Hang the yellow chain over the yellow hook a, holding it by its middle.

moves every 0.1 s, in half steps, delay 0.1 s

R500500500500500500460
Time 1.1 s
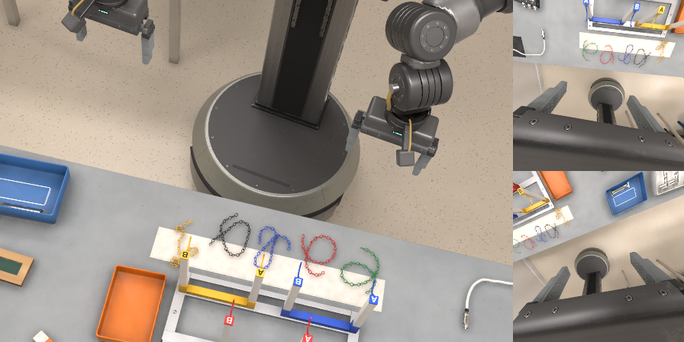C560 R465752451500600500406500533110e464682515 L583766411500600500406500533110e629689454

R503506495498498500460
R510516490496496499460
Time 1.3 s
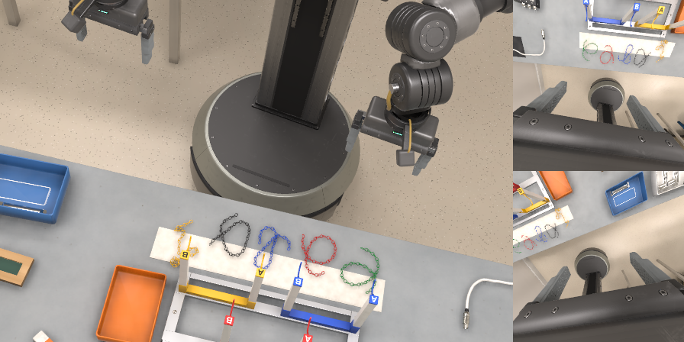C560 R466752450500600500406500533094e463682515 L583766411500600500406500533110e629689454

R520536476492490500460
R531558461487484498460
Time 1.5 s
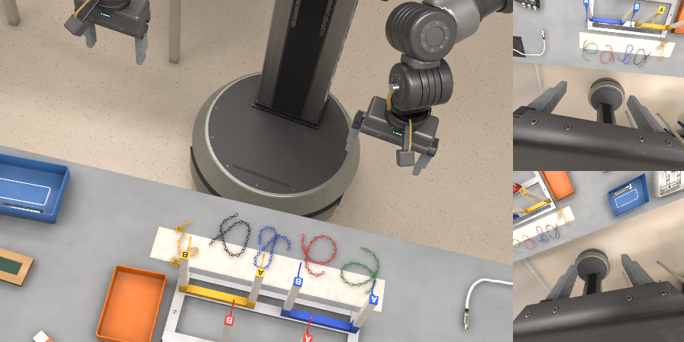C560 R467754449500600498405501532073e463682514 L583766411500600500406500533110e629689454

R541576449484480499460
R548586443481478498465 L500500500
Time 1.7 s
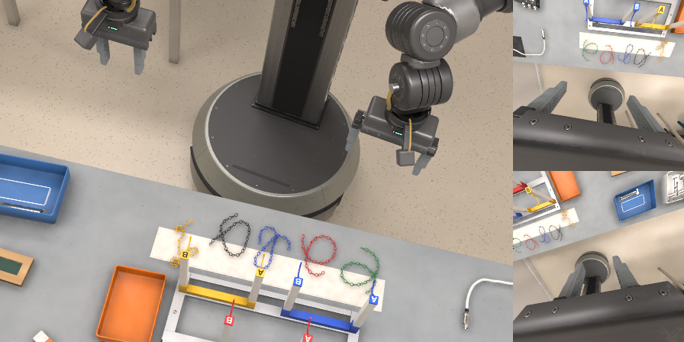C560 R470760445501600494403502526044e461685513 L583766411500600500406500533110e629689454

R549588441479476498500
R549588441479476498500e488552470
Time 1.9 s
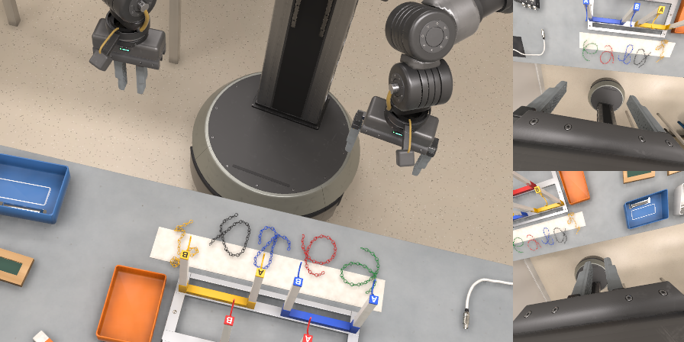C560 R476771438502599486401504516016e458693508 L583766411500600500406500533110e629689454

R549586441477476498500e495552466
R551588441479476498500e499556465
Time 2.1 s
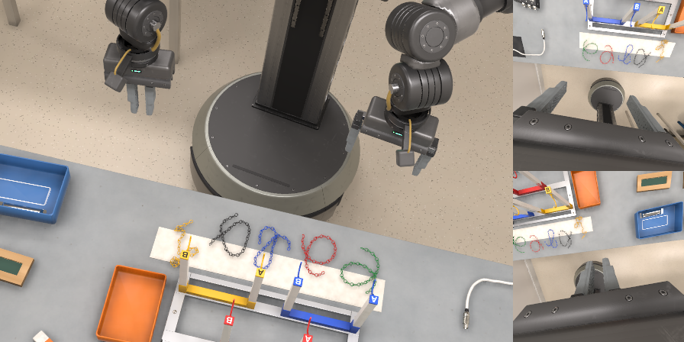C560 R480779432504598480400505508016e458698505 L583766411500600500406500533110e629689454

R551588441479476496500e501562463
R549588439479476496500
